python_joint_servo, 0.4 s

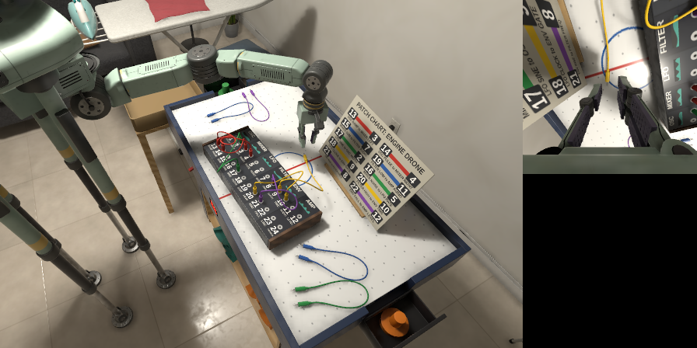R joints 27 97 86 49 88 98 52, 647 -532 876, 0 0 -100, -78 62 0, 26. Torso joints 610. Base. Camera -47 -921 1660, 48 41 -78, 65 -76 0
arm.servo_j([0.471, 1.688, 1.496, 0.856, 1.534, 1.703, 0.911])
arm.gripper.move(0.026)
torso.move(0.610)
base.move(0.000, 0.000, 0.000)

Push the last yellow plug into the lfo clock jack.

arm.servo_j([0.482, 1.621, 1.531, 0.842, 1.564, 1.635, 0.973])
